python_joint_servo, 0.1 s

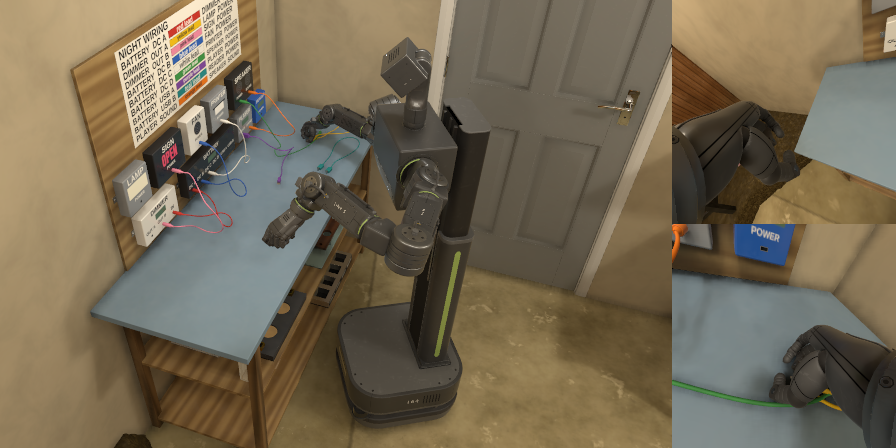R joints -19 38 57 66 50 -50 13, 253 -735 759, 34 15 -93, 35 -94 -2, 8, tips 14 24 91, 15 54 92, 5 36 63, -8 34 55, -18 33 50. L joints 111 68 -100 130 66 -81 87, 471 239 1062, 5 -13 -99, -94 -35 0, 12, tips 14 -22 91, 14 -57 91, 5 -36 62, -8 -34 56, -18 -33 50. Torso joints 712. Base. Camera 583 1433 2120, -17 -75 -64, -98 19 3
right.servo_j([-0.335, 0.658, 0.991, 1.155, 0.873, -0.865, 0.235])
right.gripper.move(0.008)
right.move_thumb(0.014, 0.024, 0.091)
right.move_index(0.015, 0.054, 0.092)
right.move_middle(0.005, 0.036, 0.063)
right.move_ring(-0.008, 0.034, 0.055)
right.move_little(-0.018, 0.033, 0.050)
left.servo_j([1.935, 1.186, -1.741, 2.273, 1.153, -1.410, 1.518])
left.gripper.move(0.012)
left.move_thumb(0.014, -0.022, 0.091)
left.move_index(0.014, -0.057, 0.091)
left.move_middle(0.005, -0.036, 0.062)
left.move_ring(-0.008, -0.034, 0.056)
left.move_little(-0.018, -0.033, 0.050)
torso.move(0.712)
base.move(0.000, 0.000, 0.000)

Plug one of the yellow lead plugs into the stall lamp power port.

right.servo_j([-0.333, 0.661, 0.990, 1.152, 0.873, -0.867, 0.235])
right.gripper.move(0.003)
right.move_thumb(0.014, 0.028, 0.091)
right.move_index(0.016, 0.049, 0.092)
right.move_little(-0.017, 0.033, 0.050)
left.servo_j([1.935, 1.186, -1.741, 2.272, 1.154, -1.410, 1.517])
